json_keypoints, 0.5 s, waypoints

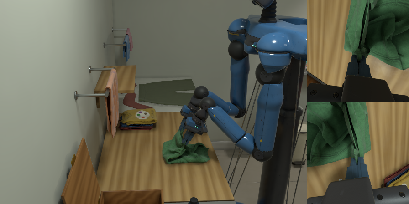R 393 -91 118, 44 5 -90, 90 -3 44, 3. L 393 50 119, 45 -4 -89, -89 -2 -45, 6. Base. Camera 602 1425 901, -3 -92 -38, -100 4 -1
{"right": {"points": [339.6, -97.1, 226.0, 382.1, -90.8, 113.3, 403.1, -91.5, 123.6]}, "left": {"points": [339.0, 55.4, 226.1, 381.1, 49.8, 113.1, 404.2, 50.3, 124.6]}, "base": [0.0, 0.0, 0.000]}

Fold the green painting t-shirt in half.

{"right": {"points": [303.0, -97.1, 185.8, 339.2, -90.7, 71.1, 358.5, -91.2, 79.0]}, "left": {"points": [303.6, 56.3, 187.0, 336.7, 50.6, 70.9, 361.9, 50.9, 81.3]}, "base": [-0.1, 0.0, 0.000]}
